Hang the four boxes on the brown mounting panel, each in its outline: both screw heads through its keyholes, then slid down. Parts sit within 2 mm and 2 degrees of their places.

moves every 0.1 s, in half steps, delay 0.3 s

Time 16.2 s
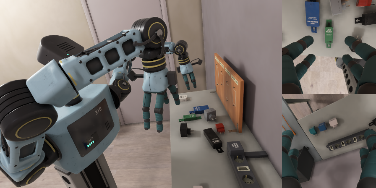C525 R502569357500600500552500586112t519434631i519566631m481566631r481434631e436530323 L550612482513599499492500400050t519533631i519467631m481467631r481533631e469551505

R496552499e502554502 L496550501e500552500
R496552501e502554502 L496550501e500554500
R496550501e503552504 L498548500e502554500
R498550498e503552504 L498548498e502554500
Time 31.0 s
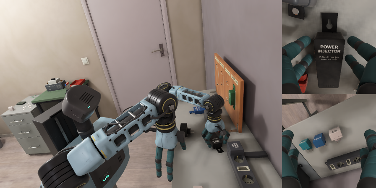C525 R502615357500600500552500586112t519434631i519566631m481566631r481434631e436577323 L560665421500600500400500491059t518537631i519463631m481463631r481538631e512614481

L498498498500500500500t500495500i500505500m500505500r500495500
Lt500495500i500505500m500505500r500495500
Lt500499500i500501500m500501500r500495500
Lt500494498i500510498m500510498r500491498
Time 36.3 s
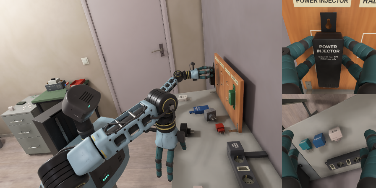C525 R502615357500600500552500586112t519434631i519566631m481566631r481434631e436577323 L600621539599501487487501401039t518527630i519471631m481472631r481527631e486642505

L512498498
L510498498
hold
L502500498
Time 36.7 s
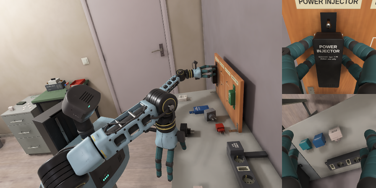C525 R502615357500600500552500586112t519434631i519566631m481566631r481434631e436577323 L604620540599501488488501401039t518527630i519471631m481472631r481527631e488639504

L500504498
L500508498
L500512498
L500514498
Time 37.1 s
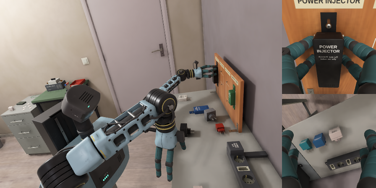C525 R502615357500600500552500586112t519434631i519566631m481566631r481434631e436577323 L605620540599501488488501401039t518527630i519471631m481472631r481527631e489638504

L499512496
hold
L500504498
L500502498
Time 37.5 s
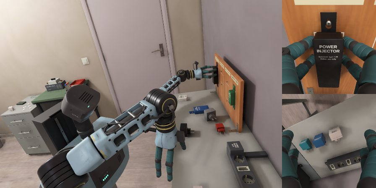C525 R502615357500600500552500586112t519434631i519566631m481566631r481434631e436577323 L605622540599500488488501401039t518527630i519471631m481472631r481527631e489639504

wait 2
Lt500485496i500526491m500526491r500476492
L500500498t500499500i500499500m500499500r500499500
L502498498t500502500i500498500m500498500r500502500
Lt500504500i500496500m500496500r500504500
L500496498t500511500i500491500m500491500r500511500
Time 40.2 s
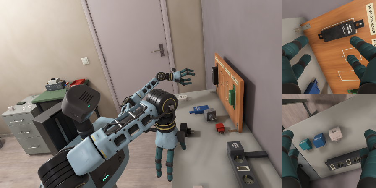C525 R502615357500600500552500586112t519434631i519566631m481566631r481434631e436577323 L565627546596527506528410465067t518541631i519458631m481458631r481541631e449642512

L460514502455452530500
L460518502456452532500
L460520504456452532500
L462522504456452534500
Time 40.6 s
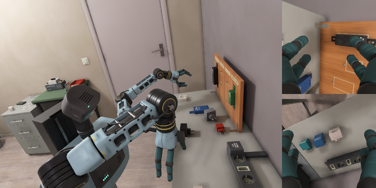C525 R502615357500600500552500586112t519434631i519566631m481566631r481434631e436577323 L557630547585549521549413502067t518541631i519458631m481458631r481541631e443631512

L466524503456452536500
L470528502456454536500
L472530504457456538500
L477532505457456538500
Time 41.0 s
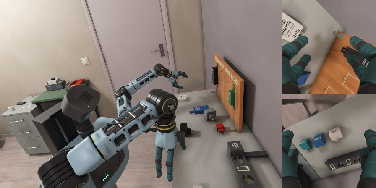C525 R502615357500600500552500586112t519434631i519566631m481566631r481434631e436577323 L549635548563573527560433544067t518541631i519458631m481458631r481541631e445619512

L480534504457456540500e577482496
L484536503461454539500e587490496
L486540503464454540500
L490546502466454542500
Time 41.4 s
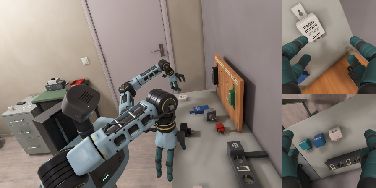C525 R502615357500600500552500586112t519434631i519566631m481566631r481434631e436577323 L545641549537591519556462574067t518541631i519458631m481458631r481541631e456613512

L492552502469456539500
L494560499480464531500
L494560499490476520500
L496542499
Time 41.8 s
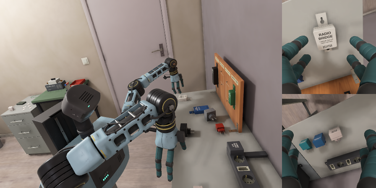C525 R502615357500600500552500586112t519434631i519566631m481566631r481434631e436577323 L543649549509599504538493592067t518541631i519458631m481458631r481541631e473613509

L496520499498496502500
L498504498500500500500
L498498498
hold
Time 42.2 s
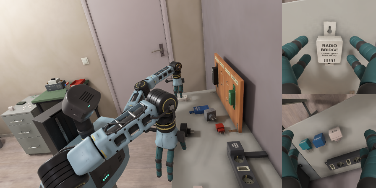C525 R502615357500600500552500586112t519434631i519566631m481566631r481434631e436577323 L542658549500600500528500596067t518541631i519458631m481458631r481541631e478615508

L500500500
L506508499
L514518497
L521528494500502500500
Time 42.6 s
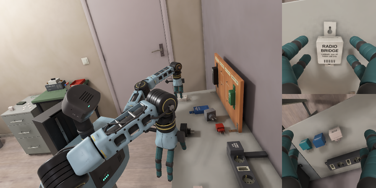C525 R502615357500600500552500586112t519434631i519566631m481566631r481434631e436577323 L542658549500600500529500596067t518541631i519458631m481458631r481541631e478616508

L521534494
L517532494
L509526496
hold
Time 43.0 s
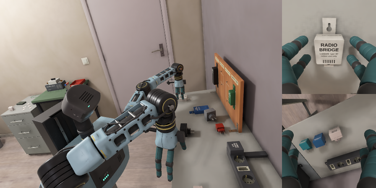C525 R502615357500600500552500586112t519434631i519566631m481566631r481434631e436577323 L545662548500600499529501596067t518541631i519458631m481458631r481541631e481617508

hold
L498500498
hold
hold
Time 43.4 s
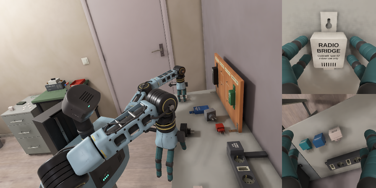C525 R502615357500600500552500586112t519434631i519566631m481566631r481434631e436577323 L547666548500600500529500596067t518541631i519458631m481458631r481541631e483618507

hold
Lt500495500i500505500m500505500r500495500
L496498499502498500500
Lt500495500i500505500m500505500r500495500
Lt500495500i500505500m500505500r500495500
Lt500495500i500505500m500505500r500495500
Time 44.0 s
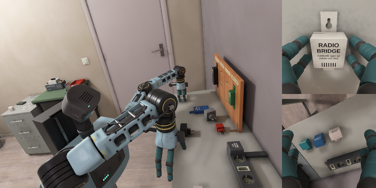C525 R502615357500600500552500586112t519434631i519566631m481566631r481434631e436577323 L547666548500600500529500596060t518538631i519461631m481461631r481538631e482618507

Lt500495500i500505500m500505500r500495500
Lt500499500i500501500m500505500r500495500
Lt500494499i500509499m500509499r500491499
Lt500481495i500528492m500528492r500473492
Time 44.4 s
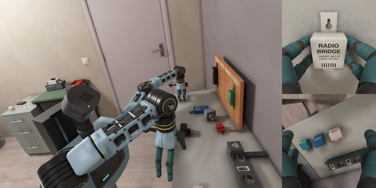C525 R502615357500600500552500586112t519434631i519566631m481566631r481434631e436577323 L547666548500600500529500596051t518533631i519465631m481466631r481534631e482618507

L498492498t500470490i500544482m500543482r500457482
L497468496t500468488i500547478m500547478r500454478
L499438496500500498500m500547477
L503410493504500491500
L510394490510500480500e482480504
L516394487520498467500e450478515
L519402484525496456500
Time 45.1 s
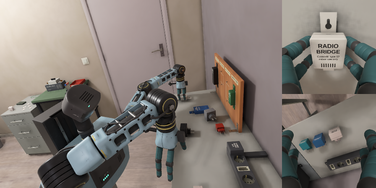C525 R502615357500600500552500586112t519434631i519566631m481566631r481434631e436577323 L547662548500600500529499596047t518530630i519467631m481467631r481531631e483617507

L525414481526494450500
L528424478525496446500
L532436475526510450500
L533446475532526457500
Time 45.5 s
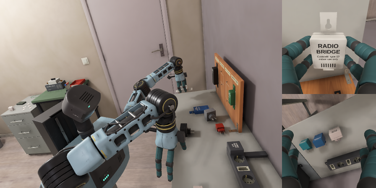C525 R502615357500600500552500586112t519434631i519566631m481566631r481434631e436577323 L551644546516598510527486595047t518530630i519467631m481467631r481531631e476613509

L532454477536540468500
L530460477542548475500
L528468480545550480500
L528472480546552484500
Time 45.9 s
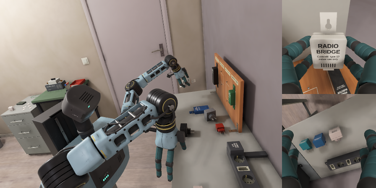C525 R502615357500600500552500586112t519434631i519566631m481566631r481434631e436577323 L557632542545586524523463590047t518530630i519467631m481467631r481531631e463613511

L528474480547552488500
L528476480549552490500e491518504
L527480482551550489500e489522504
L525484482551550489500
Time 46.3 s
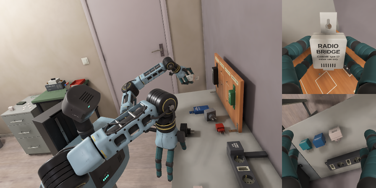C525 R502615357500600500552500586112t519434631i519566631m481566631r481434631e436577323 L564625539565570529542435564047t518530630i519467631m481467631r481531631e457615512

L525486482553548491500
L525488482553548491500
L525488481555546490500
L523492483555546490500
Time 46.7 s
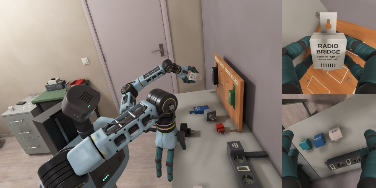C525 R502615357500600500552500586112t519434631i519566631m481566631r481434631e436577323 L569622535578557526552418526047t518530630i519467631m481467631r481531631e455618513

L523492483557544490500
L523494483559542488500
L523496483559540488500
L523498481560540485500
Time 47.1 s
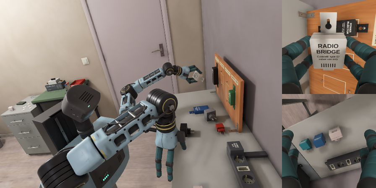C525 R502615357500600500552500586112t519434631i519566631m481566631r481434631e436577323 L574620532587545520548414483047t518530630i519467631m481467631r481531631e454620513

L523500483560538485500e509528502
L525502482562536483500e511532502
L525502482562532483500e517538503
L525504481563530481500
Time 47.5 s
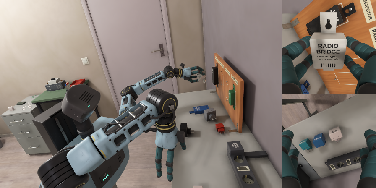C525 R502615357500600500552500586112t519434631i519566631m481566631r481434631e436577323 L579620529593534512535422448047t518530630i519467631m481467631r481531631e454622513

L525504481563528479500
L524506479564528476500
L526508478564526476500
L528510478562522475500
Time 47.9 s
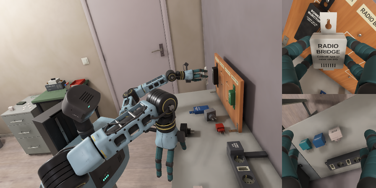C525 R502615357500600500552500586112t519434631i519566631m481566631r481434631e436577323 L584620525598519501511449415047t518530630i519467631m481467631r481531631e457630513

L528508478552518477500
L523506481543514481500
L514502487526508488500
hold
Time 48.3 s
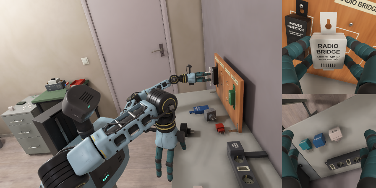C525 R502615357500600500552500586112t519434631i519566631m481566631r481434631e436577323 L589622522599507492493480402047t518530630i519467631m481467631r481531631e461638513

hold
L496498499502500500500
hold
hold
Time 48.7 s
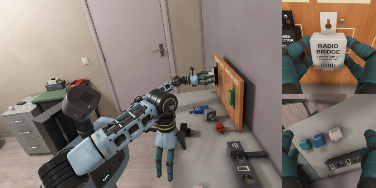C525 R502615357500600500552500586112t519434631i519566631m481566631r481434631e436577323 L592623519599500486486500401047t518530630i519467631m481467631r481531631e466644511

L507498486
L519496472
L528496459
L530496459
L526496468
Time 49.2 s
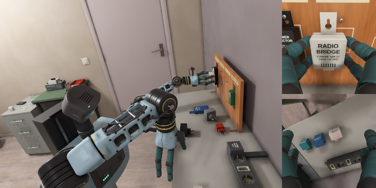C525 R502615357500600500552500586112t519434631i519566631m481566631r481434631e436577323 L594623518599500486486500401047t518530630i519467631m481467631r481531631e466643511

L522496479
L518496490
L515496495
L512496498
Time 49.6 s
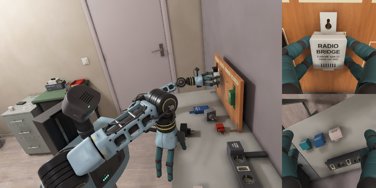C525 R502615357500600500552500586112t519434631i519566631m481566631r481434631e436577323 L598623512599500486486500401047t518530630i519467631m481467631r481531631e469640511

L510498498t500470490i500547477
hold
L500502498
L500506498
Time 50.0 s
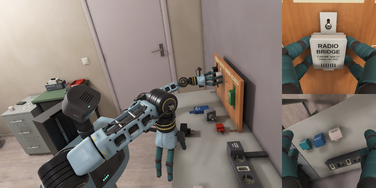C525 R502615357500600500552500586112t519434631i519566631m481566631r481434631e436577323 L602622511599500486486500401047t518530630i519467631m481467631r481531631e473639510

L500508498
L498510498
L498510498
L498508498
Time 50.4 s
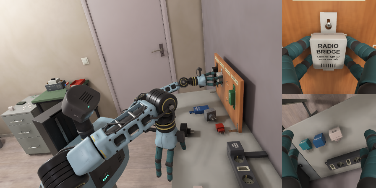C525 R502615357500600500552500586112t519434631i519566631m481566631r481434631e436577323 L602623511599500486486500401047t518531630i519467631m481467631r481531631e473639510

L498504498
hold
hold
Lt500477494i500538486m500538486r500464486
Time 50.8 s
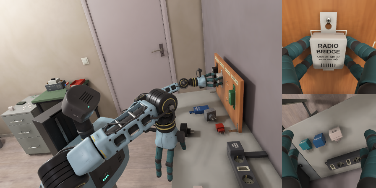C525 R502615357500600500552500586112t519434631i519566631m481566631r481434631e436577323 L602625511599500486486500401047t518530630i519467631m481467631r481531631e473640510

L500502498t500492498i500514497m500514497r500487497
Lt500501500i500499500m500499500r500501500
L500500498t500503500i500497500m500497500r500503500
Lt500505500i500495500m500495500r500505500
L496498499t500511500i500491500m500491500r500511500
L468496503t500509500r500509500e476514503
L440496505498500500500i500496500m500496500r500506500
L426496505482500512500r500502500
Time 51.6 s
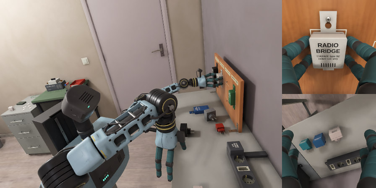C525 R502615357500600500552500586112t519434631i519566631m481566631r481434631e436577323 L602625511599500486486500401057t519535630i519463631m481463631r481535631e473640510

L427496501466500523500
L436496497450496533500t500500501
L443496494444494536500
L451498492443490539500
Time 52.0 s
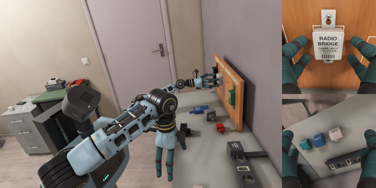C525 R502615357500600500552500586112t519434631i519566631m481566631r481434631e436577323 L595625512599501486486497401070t519543630i519457631m481457631r481542631e466641512

L456498493443488539500e474456503
L460500492441484539500e482462500
L461500490441482539500
L463502489443478541500
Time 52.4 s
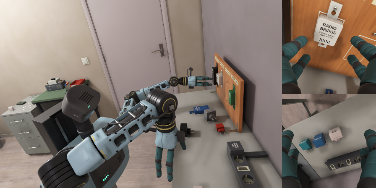C525 R502615357500600500552500586112t519434631i519566631m481566631r481434631e436577323 L584625511597521487496461408070t519543631i519457631m481457631r481542631e455629513

L465502487445476540500
L467502487447472540500
L468504486447470540500
L469506488449466539500
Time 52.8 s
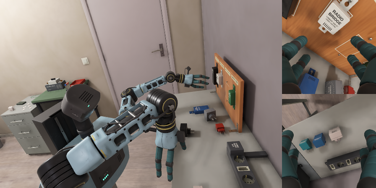C525 R502615357500600500552500586112t519434631i519566631m481566631r481434631e436577323 L578626510592537487515436425070t519543631i519457631m481457631r481542631e453624513

L471506488451464539500
L473506487453460539500
L473508487455458538500
L474510485457456538500e519470492
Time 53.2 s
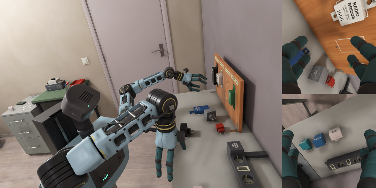C525 R502615357500600500552500586112t519434631i519566631m481566631r481434631e436577323 L571628508581557488548423458070t519543631i519457631m481457631r481542631e452615512

L477512487459454537500
L477514487461450537500
L479514486463448536500
L479516486467446536500
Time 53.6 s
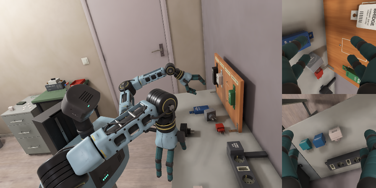C525 R502615357500600500552500586112t519434631i519566631m481566631r481434631e436577323 L567630506569572490572431494070t519543631i519457631m481457631r481542631e455609511

L481518486469446535500
L483520487471444537500
L483522489473442536500
L483524489477440536500
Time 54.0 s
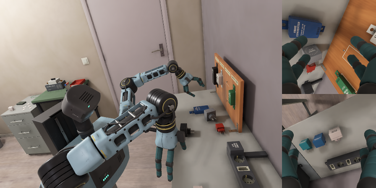C525 R502615357500600500552500586112t519434631i519566631m481566631r481434631e436577323 L563633504556583492581448528070t519543631i519457631m481457631r481542631e458605509

L485526489481440535500
L487528488485440534500
L490532490487438533500
L490538492491438533500
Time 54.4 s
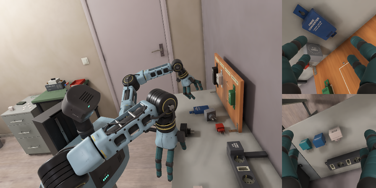C525 R502615357500600500552500586112t519434631i519566631m481566631r481434631e436577323 L560638502536593495572476566070t519543631i519457631m481457631r481542631e465599506

L490542492492438530500e549500488
L492548493496440529500
L495554495498442529500
L495562497501456522500
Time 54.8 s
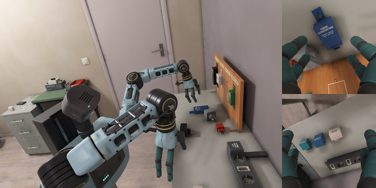C525 R502615357500600500552500586112t519434631i519566631m481566631r481434631e436577323 L558644500517598498545494589070t519543631i519457631m481457631r481542631e473596503

L497562496501472512500
L496544499501488504500
hold
L496504499500500500500
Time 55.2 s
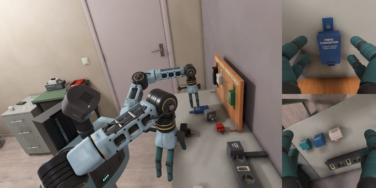C525 R502615357500600500552500586112t519434631i519566631m481566631r481434631e436577323 L557655500501600500515500599070t519543631i519457631m481457631r481542631e480598501

L498498498
hold
L500500500
L506508499
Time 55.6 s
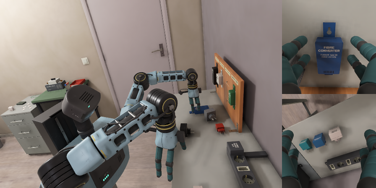C525 R502615357500600500552500586112t519434631i519566631m481566631r481434631e436577323 L557659500500600500512500599070t519543631i519457631m481457631r481542631e480599501

L514516499
L522524497
L524530497500500500500
L518530496
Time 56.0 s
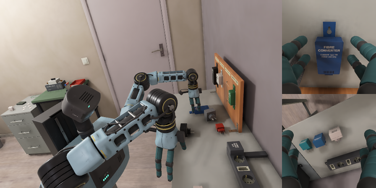C525 R502615357500600500552500586112t519434631i519566631m481566631r481434631e436577323 L558660500500600500512500599070t519543631i519457631m481457631r481542631e481599501

L510524498
hold
L498504498
L498500498
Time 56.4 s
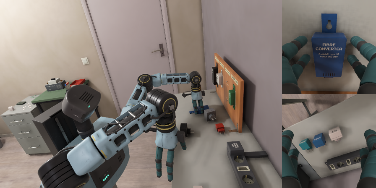C525 R502615357500600500552500586112t519434631i519566631m481566631r481434631e436577323 L562666499500600500512500599070t519543631i519457631m481457631r481542631e486603501

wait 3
Lt500496500i500506500m500505500r500495500
hold
L498496500t500496500m500505500r500495500
Lt500495500i500505500m500505500r500495500
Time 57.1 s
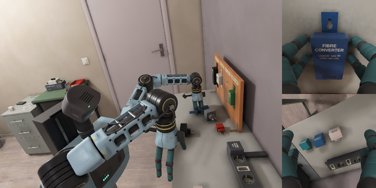C525 R502615357500600500552500586112t519434631i519566631m481566631r481434631e436577323 L562666499500600500512500599070t519543631i519457631m481457631r481542631e486603501

L498498500t500495500i500505500m500505500r500495500
Lt500495500i500505500m500505500r500495500
Lt500495500i500505500m500505500r500495500
Lt500494499i500509499m500509499r500491499
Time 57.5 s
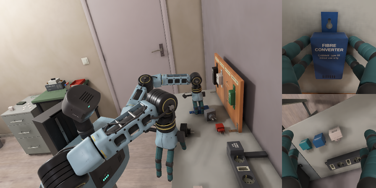C525 R502615357500600500552500586112t519434631i519566631m481566631r481434631e436577323 L562666499500600500512500599059t519538631i519463631m481463631r481537631e486603501

Lt500482496i500528493m500528493r500472493
L496494499t500471490i500544482m500544482r500457482
L496468499t500468488i500548478m500547478r500453478
L498438498
L500404498501506496500m500547477
L502388498500514492500t500470489i500548477
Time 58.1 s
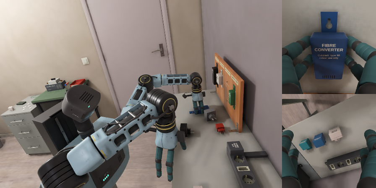C525 R502615357500600500552500586112t519434631i519566631m481566631r481434631e436577323 L562666499500600500512500599050t519533631i519467631m481467631r481533631e486603501

L504394499501530485500
L506412499499546478500
L508432498502556473500
L510444498504560469500
